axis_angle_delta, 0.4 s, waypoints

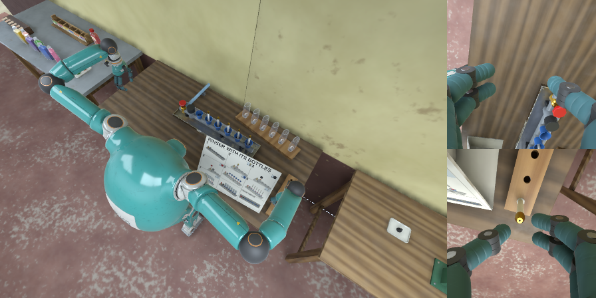R 256 -565 166, 0 0 -100, 35 -94 0, 22, tips 0 -20 146, 12 19 146, -12 19 147. L 298 471 315, 0 0 -100, 97 24 0, 56, tips 0 37 145, 12 -36 147, -12 -36 147. Base. Camera -142 -476 1219, 41 26 -88, 58 -81 3

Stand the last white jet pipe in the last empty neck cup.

right position: -0.2 0.4 -1.6; rotation: -1.00 0.01 -0.04 0.5; gripper: 2.2; thumb: 0.0 0.0 -0.1; index: 0.0 0.1 0.0; middle: 0.0 0.0 0.0
left position: 0.0 0.0 0.0; gripper: 5.6; thumb: 0.0 0.0 0.0; index: 0.0 0.0 0.0; middle: 0.0 0.0 0.0
base: 0.0 0.0 0.0
